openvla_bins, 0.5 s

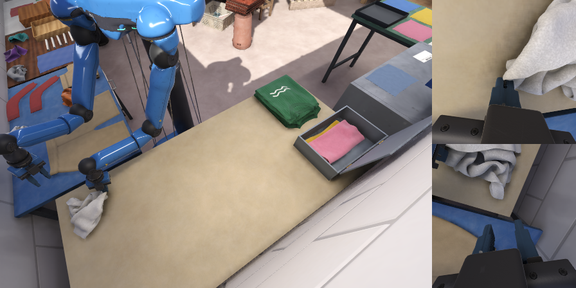R -762 156 848, -5 69 72, -42 64 -65, 35. L -578 235 1010, -13 62 77, -91 24 -34, 4. Base. Camera 1792, -6 -52 -85

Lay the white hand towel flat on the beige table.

128 128 128 128 128 128 95 153 116 108 117 169 166 13 128 128 128
